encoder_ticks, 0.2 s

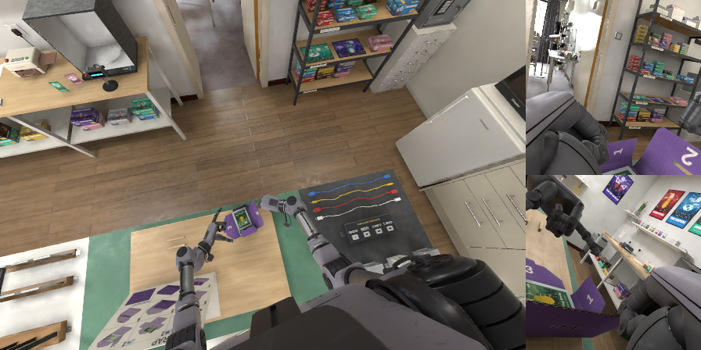R joints -9 -4 75 68 -47 -97, 356 -65 78, 25 33 -91, 54 73 41, 8, tips 16 18 108, 22 42 64, 5 40 64, -11 38 59, -27 36 54. L joints -9 9 66 101 -53 -62, 317 117 98, -1 -81 -58, -96 17 -23, 52, tips 12 26 117, 22 -42 64, 5 -40 64, -20 -142 101, -27 -36 54. Torso joints 760. Base. Camera 210 -20 1026, 31 -12 -94, -36 -93 0
1946,2006,2906,2819,1515,950,8,16,18,108,22,42,64,5,40,64,-11,38,59,-27,36,54,1944,2155,2794,3200,1448,1342,52,12,26,117,22,-42,64,5,-40,64,-20,-142,101,-27,-36,54,760,0,0,2048

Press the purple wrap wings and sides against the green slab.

1945,2006,2906,2819,1515,950,8,15,18,108,22,42,64,5,40,63,-11,37,59,-27,36,55,1944,2155,2794,3200,1448,1342,52,12,27,116,21,-42,64,5,-40,64,-20,-141,101,-27,-36,54,760,2,-4,2057
